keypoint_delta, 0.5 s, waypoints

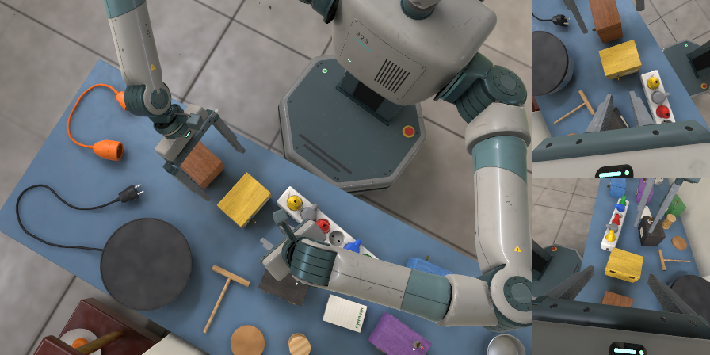R -105 1059 204, 49 77 -42, -56 -9 -83, 128. L 16 1065 55, -25 94 23, 76 5 65, 40. Base. Camera 1192, 0 98 18, 100 0 0

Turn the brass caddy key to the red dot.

R510532479524474478494500499 L503519497489494510500500499 B500500500
